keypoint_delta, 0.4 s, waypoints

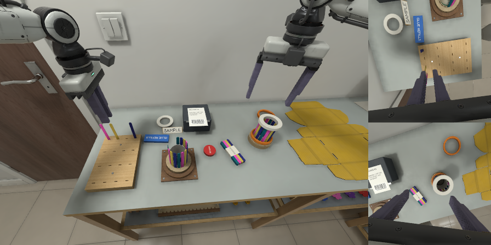R 272 274 381, 0 100 0, 93 0 -36, 108. L -263 331 350, 1 100 0, 8 0 -100, 18. Base. Camera 1320, 0 72 70, 100 0 0

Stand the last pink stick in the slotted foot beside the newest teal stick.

R500500500 L445542512498499501498499501 B500500500
